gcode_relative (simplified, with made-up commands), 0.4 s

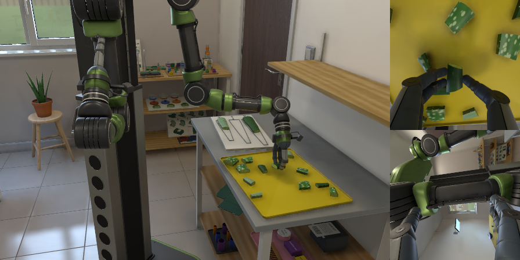R 117 -264 1323, -57 81 14, -12 9 -99, 126, tips 0 -75 146, 12 74 147, -12 74 147. L 485 312 852, 0 0 -100, 56 -83 0, 26, tips 0 22 145, 12 -21 146, -12 -21 146. Base. Camera 784 -940 1530, -45 80 -39, 87 49 0

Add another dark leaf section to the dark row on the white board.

T2 G91 G1 X-93.9 Y43.0 Z5.1 A2.8 B-1.4 C-21.1 S10.9
